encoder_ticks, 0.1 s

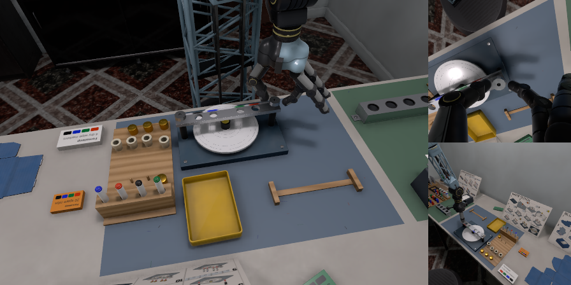R joints 7 30 -1 133 1 17 -62, 521 -69 121, 0 -1 -100, 62 79 -1, 35, tips 0 -30 176, 30 123 158, 0 28 178, -30 124 157. Torso joints 603. Base. Camera 1010 -391 620, -62 18 -77, 34 94 -6
2130,2394,2032,3556,2063,2243,1347,35,0,-30,176,30,123,158,0,28,178,-30,124,157,603,0,0,2048

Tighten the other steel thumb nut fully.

2206,2395,2115,3555,1945,2248,1147,34,0,-29,175,30,125,157,0,27,178,-30,124,157,603,0,0,2048
